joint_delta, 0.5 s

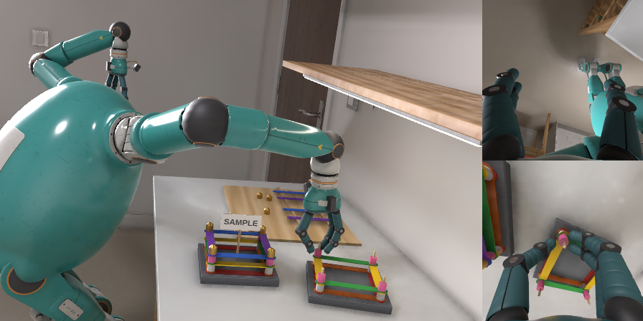R joints 101 127 -85 104 108 -74 12, 371 -574 69, 7 -1 -100, 97 -22 7, 20, tips 0 -19 145, 12 18 147, -12 18 147. L joints 138 127 -68 130 -52 115 -48, 264 390 236, 0 -1 -100, 0 -100 1, 126, tips 0 75 145, 12 -74 147, -12 -74 147. Torso joints 352. Base. Camera -450 -1351 537, 58 78 -25, 82 -57 11

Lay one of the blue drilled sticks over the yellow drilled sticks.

R511450586510498422515501t500501500i500501500m500500500 L500500500500500500500500 B500500500
